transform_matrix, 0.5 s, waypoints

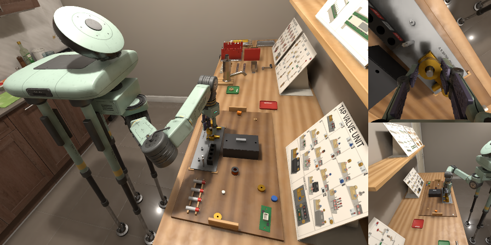R 565 77 82, 0 0 -100, -77 64 0, 43. Base. Camera 723 -694 727, -28 75 -60, 96 26 -12
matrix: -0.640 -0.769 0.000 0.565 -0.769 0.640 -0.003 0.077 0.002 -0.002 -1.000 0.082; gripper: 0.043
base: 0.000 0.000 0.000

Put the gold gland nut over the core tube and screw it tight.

matrix: -0.640 -0.768 0.000 0.565 -0.768 0.640 -0.003 0.077 0.002 -0.002 -1.000 0.069; gripper: 0.037
